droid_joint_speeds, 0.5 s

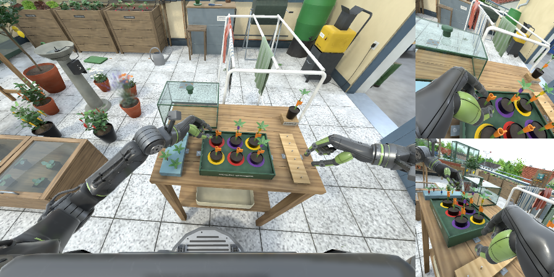R joints 68 99 -92 106 164 -46 -73, 353 -347 121, 2 57 -82, 75 53 39, 10, tips 15 29 124, 15 65 125, 6 43 74, -10 40 66, -21 39 59. L joints 29 31 -41 121 35 -54 81, 462 -8 127, 4 -83 -55, -100 -6 2, 10, tips 15 -30 124, 15 -65 126, 7 -44 74, -9 -40 66, -22 -39 60. Torso joints 428. Base. Head 0 52. Camera 97 -2 550, 62 0 -78, 0 -100 0

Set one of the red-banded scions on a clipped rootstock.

[0.00, 0.00, 0.00, -0.01, 0.00, -0.01, 0.00, 0.91, 0.000, 0.000, 0.000, 0.000, 0.000, 0.000, 0.000, 0.000, 0.000, 0.000, 0.000, 0.000, 0.000, 0.000, 0.000, -0.33, 0.80, 0.28, 0.17, 0.67, 0.52, -0.34, 0.90, 0.000, 0.000, 0.000, 0.000, 0.000, 0.000, -0.002, 0.002, 0.000, 0.000, 0.000, 0.000, 0.000, 0.000, 0.000, 0.000, 0.000, 0.000, 0.000, 0.00, 0.00]
